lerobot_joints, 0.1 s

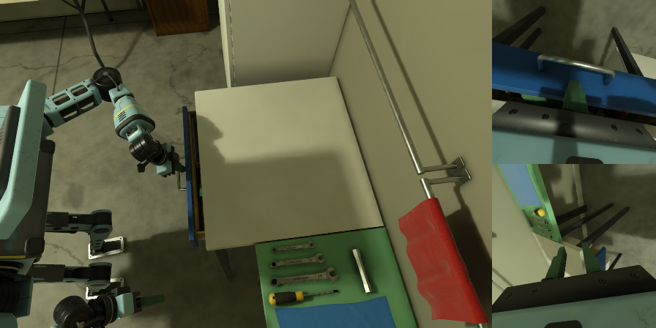R joints 133 81 -77 138 70 -73 -32, 494 -315 252, 71 10 -70, -70 0 -71, 30. L joints 117 40 -87 114 57 -82 73, 569 156 73, 44 -1 -90, 4 100 0, 0. Torso joints 252. Base. Camera 732 -425 1212, 6 44 -90, 99 -16 -1
{"right_j1.pos": 132.7, "right_j2.pos": 81.2, "right_j3.pos": -76.6, "right_j4.pos": 138.4, "right_j5.pos": 70.1, "right_j6.pos": -73.1, "right_j7.pos": -32.1, "right_grip.pos": 28, "left_j1.pos": 116.6, "left_j2.pos": 40.2, "left_j3.pos": -86.9, "left_j4.pos": 113.6, "left_j5.pos": 56.9, "left_j6.pos": -82.0, "left_j7.pos": 72.7, "left_grip.pos": 0, "t1.pos": 252.2, "forward.pos": 0.0, "left.pos": 0.0, "turn_left.pos": 0.0}

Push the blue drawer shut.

{"right_j1.pos": 132.7, "right_j2.pos": 81.2, "right_j3.pos": -76.7, "right_j4.pos": 138.3, "right_j5.pos": 70.0, "right_j6.pos": -73.0, "right_j7.pos": -32.1, "right_grip.pos": 28, "left_j1.pos": 116.2, "left_j2.pos": 39.6, "left_j3.pos": -86.8, "left_j4.pos": 111.7, "left_j5.pos": 54.3, "left_j6.pos": -80.3, "left_j7.pos": 72.0, "left_grip.pos": 0, "t1.pos": 252.3, "forward.pos": 0.0, "left.pos": 0.0, "turn_left.pos": 0.0}
